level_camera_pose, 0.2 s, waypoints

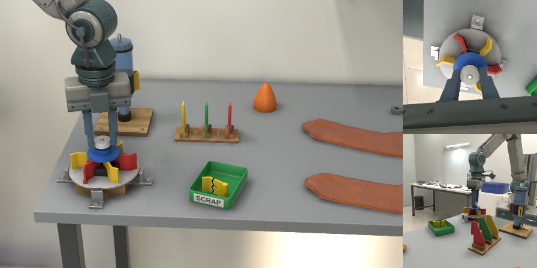R -181 585 1014, 0 100 0, 97 0 23, 29. Camera 678, 0 49 87, 100 0 0
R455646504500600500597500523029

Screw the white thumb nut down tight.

R454646504500600500600500510000
